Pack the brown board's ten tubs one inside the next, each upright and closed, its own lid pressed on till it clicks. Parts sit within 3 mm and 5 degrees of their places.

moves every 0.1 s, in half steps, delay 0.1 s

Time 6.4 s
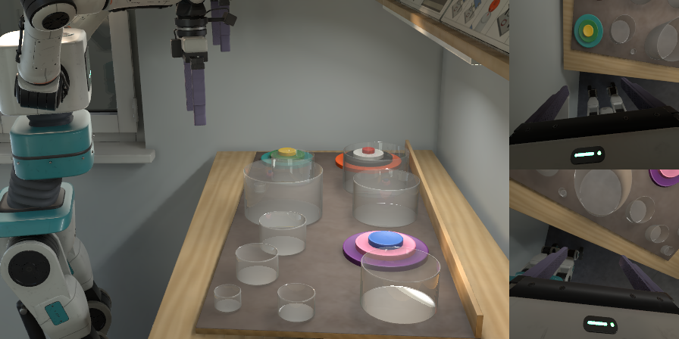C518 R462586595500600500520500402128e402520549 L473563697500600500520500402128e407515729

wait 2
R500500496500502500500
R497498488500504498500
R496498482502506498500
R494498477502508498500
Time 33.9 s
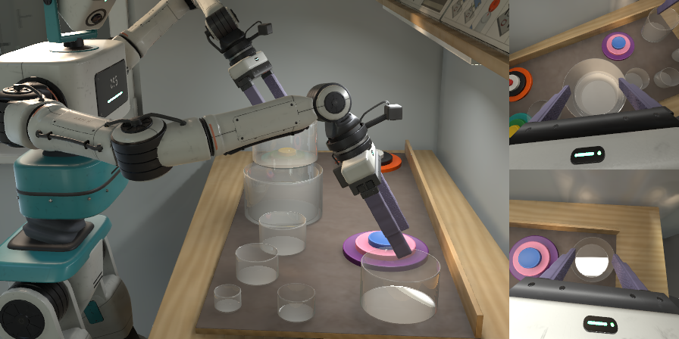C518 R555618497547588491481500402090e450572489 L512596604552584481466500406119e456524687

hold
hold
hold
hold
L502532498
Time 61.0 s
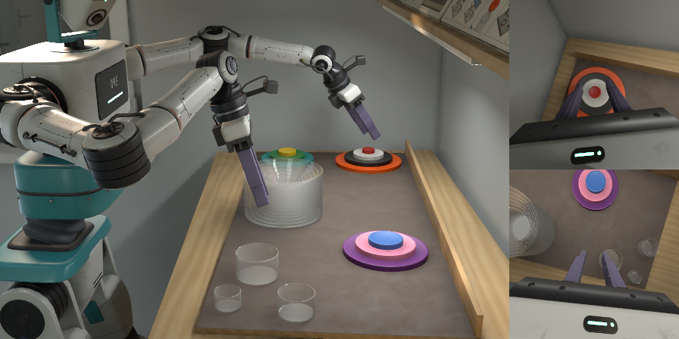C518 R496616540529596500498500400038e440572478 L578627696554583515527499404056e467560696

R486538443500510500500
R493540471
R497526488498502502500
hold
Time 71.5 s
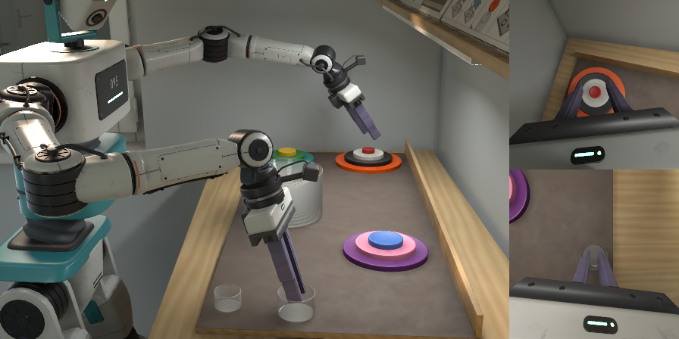C518 R510641492528596492473500404019e422577466 L578627696554583515527500404056e467560696

hold
hold
hold
hold
R500496502
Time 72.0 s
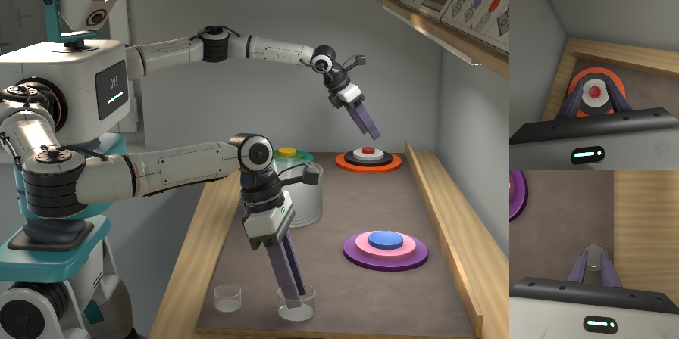C518 R510642492528596492473500404030e422578466 L578627696554583515527500404056e467560696

R501478508
R500460520500498500500
R501450546500492500500
R501450572500488500500e527480513
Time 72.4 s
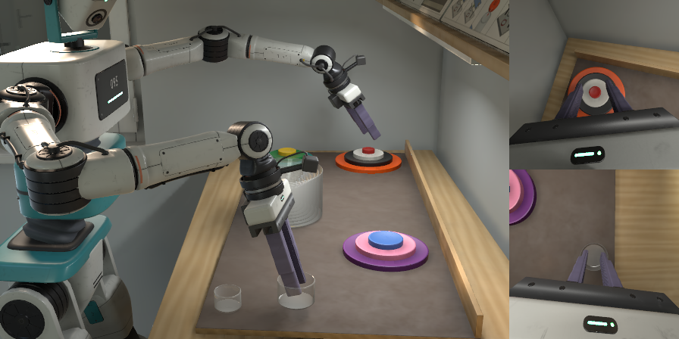C518 R510636495528596493474500403030e423576467 L578627696554583515527500404056e467560696

R501452588500486500500
R501454592500486500500
R501456594500486500500
R501456596500486500500
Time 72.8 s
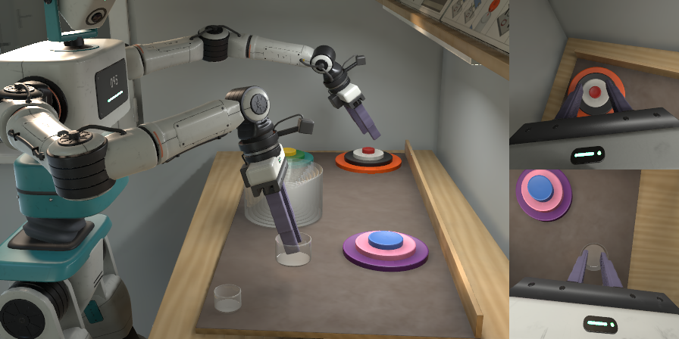C518 R510625515529596496485500401030e431572471 L578627696554583515527500404056e467560696

R499458597500486500500
R499460597500486500500
R501460596500484500500
R501462596500484500500
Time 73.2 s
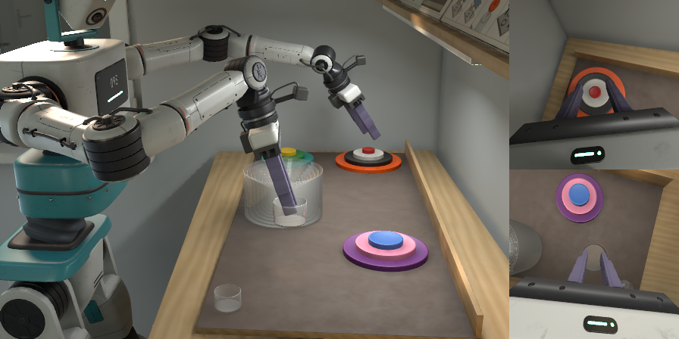C518 R510616536529596498496500400030e442569480 L578627696554583515527500404056e467560696

R501464596502486500500
R500466599502484500500
R500468599500484500500
R502472600500484500500
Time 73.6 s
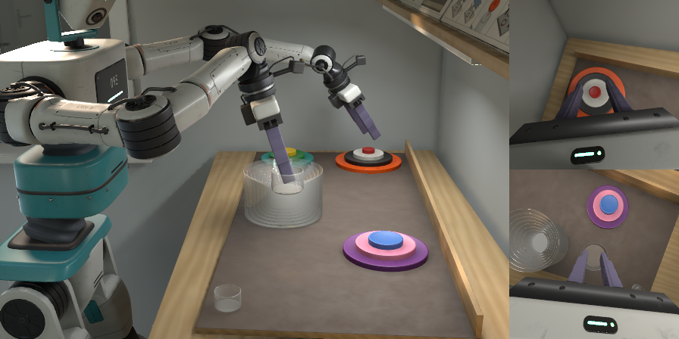C518 R510608558529596502508500400030e452564492 L578627696554583515527500404056e467560696

R502482602500484500500
R500494602500484500500
R500500602502484500500
R500504604502484500500
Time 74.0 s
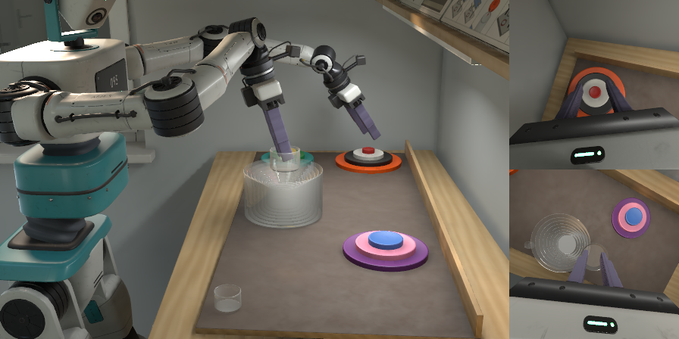C518 R510605581528596505520499402030e461561509 L578627696554583515527500404056e467560696

R500508600502484500500
R501514592500486498500
R500526564500490498500
R501534534502494500500
